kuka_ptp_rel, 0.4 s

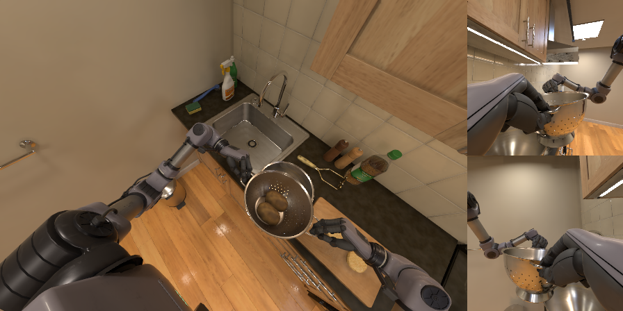R joints 10 28 108 114 -87 -24, 391 -141 1184, -44 73 -52, 47 68 56, 0, tips 14 47 123, 21 51 126, 5 46 124, -12 43 56, -28 40 51. L joints 10 28 108 114 -87 -24, 391 142 1183, -43 -73 -52, -47 68 -56, 0, tips 14 -45 122, 21 -50 125, 5 -47 124, -12 -43 56, -28 -40 51. Torso joints 717. Base. Camera 210 41 1732, 37 31 -88, 63 -77 0

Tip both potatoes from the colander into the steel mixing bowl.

R: PTP_REL {A1 0.81, A2 -0.89, A3 -1.97, A4 0.02, A5 -1.42, A6 7.31}
L: PTP_REL {A1 0.72, A2 -0.92, A3 -1.87, A4 0.05, A5 -1.28, A6 7.09}
SET_base({forward -0.1, left 0.4, turn_left 0.01})
